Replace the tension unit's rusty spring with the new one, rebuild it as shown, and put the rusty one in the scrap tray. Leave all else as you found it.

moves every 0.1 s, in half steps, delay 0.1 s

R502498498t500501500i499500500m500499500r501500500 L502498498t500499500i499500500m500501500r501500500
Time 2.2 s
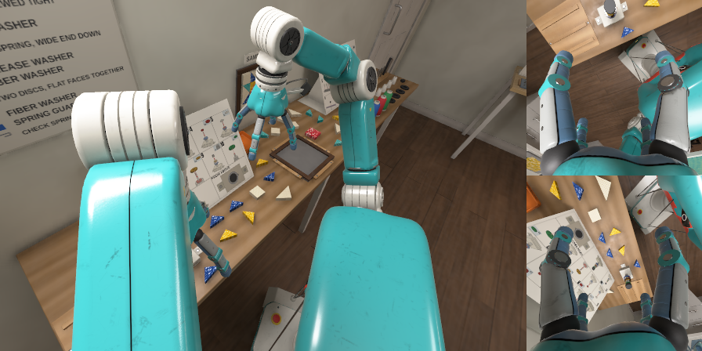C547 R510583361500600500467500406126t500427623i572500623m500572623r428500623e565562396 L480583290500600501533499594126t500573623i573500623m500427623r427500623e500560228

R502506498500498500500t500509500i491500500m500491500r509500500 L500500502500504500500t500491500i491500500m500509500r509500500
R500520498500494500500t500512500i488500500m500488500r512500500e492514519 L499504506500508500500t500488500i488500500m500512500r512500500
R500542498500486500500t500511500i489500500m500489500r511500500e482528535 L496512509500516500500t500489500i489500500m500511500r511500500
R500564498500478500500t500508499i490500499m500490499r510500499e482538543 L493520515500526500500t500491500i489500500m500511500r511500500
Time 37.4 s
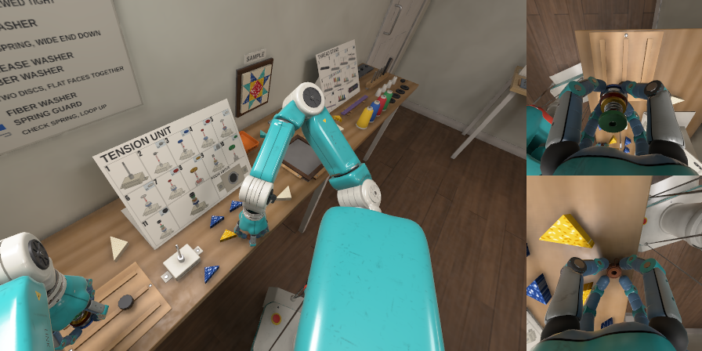C547 R508662342500600500511500401026t500480623i520500623m500520623r481500623e539582402 L431629279500600500400500495033t500523623i524500623m500476623r477500623e477582223

R505442513t500499500i502500500m500501500 Li493499497m502508497r507499497
R509444535m500501500 Li494499498m502506498r506499498
R513462562500502500500e557500548 Li494499498m502506498r506499498
R518478586e569512560 Lt500494498i493499497m502508497r508499497
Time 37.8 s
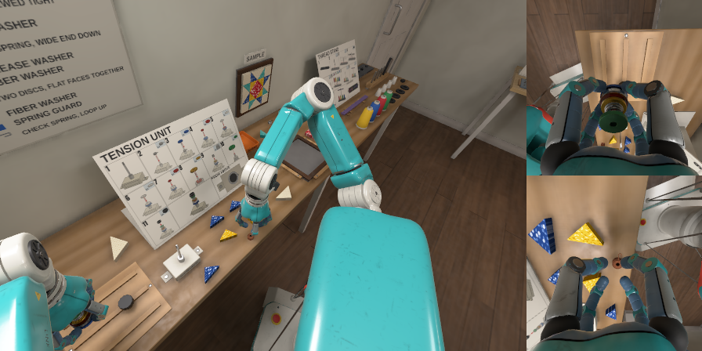C547 R510651351500600500510500401028t500479623i521500623m500521623r479500623e548581408 L431629279500600500400500495033t500522623i523500623m500476622r477500623e477582223

R522484601500502500500r499500500e579522567 Li492499497m502509497r508499497
R525486608e584530566 Li492499497m502509497r508499497
R525486610e585534558 Li492499498m502508497r508499497
R523488610e583538549 Li493499498m502508497r508499497
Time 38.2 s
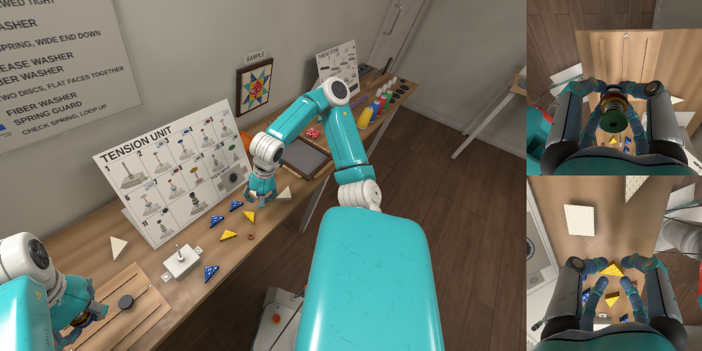C547 R515649372500600499510499400029t500479623i522500623m500521623r478500623e566587422 L431629279500600500400500495032t500522623i523500622m500477622r477500623e477582223

R523488608502502500500e581538541 Lt500495498i493499498m502507498r507499498
R523490608e577538532 Li494499498m502506498r507499498
R525492610502502498500 Li494499498m502506498r506499498
R525496610 Lt500496498i495499498m502506498r506499498
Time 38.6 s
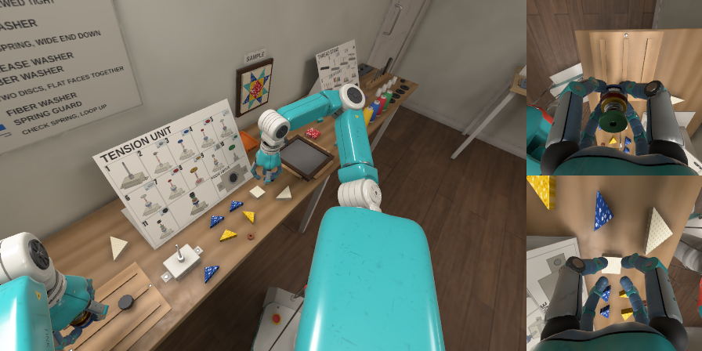C547 R520647398500600499509499400029t500479623i522500623m500521623r478500623e583595430 L431629279500600500400500495033t500522623i523500623m500476623r477500623e477582223

R525498610502502500500 Li495499498m502505498r505499498
R525498608 Li495499498m502505498r505499498
R525498608500502500500 Li493499498m502507498r506499498
R525498608 Lt500494498i491499497m502509497r509499497
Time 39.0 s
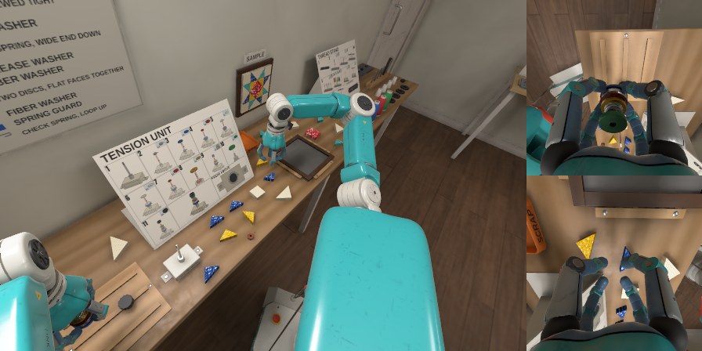C547 R524647419500600499508499400029t500479623i522500623m500521623r478500623e595603432 L431629279500600500400500495033t500523622i523500623m500476622r477500623e477582223

R525498608 Lt500493498i491499497m502510497r510499497
R523498608505502503500 Li491499496m502510496r510499496
R525500608510502508500 Lt500494498i491499497m502509497r509499497
R526500606513502513500 Lt500495498i494499498m502507497r507499497
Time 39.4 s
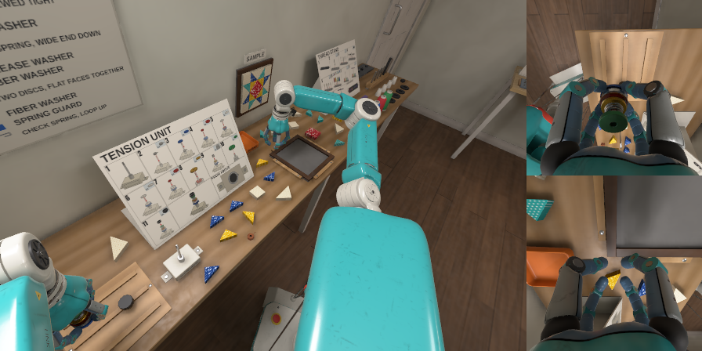C547 R529648442497600502507502400029t500479623i522500623m500521623r478500623e602607432 L431629279500600500400500495032t500522623i523500623m500477622r477500623e477582223

R526498606515502516500 Lt500496499i496499499m502505498r506499498
R524498606515500516500 Lt500497499i497499499m502504499r504499499
R525500608517500516500 Li497499499m502504499r504499499
R524500604518502518500e521516498 Lt500498499i497499499m502503499r503499499
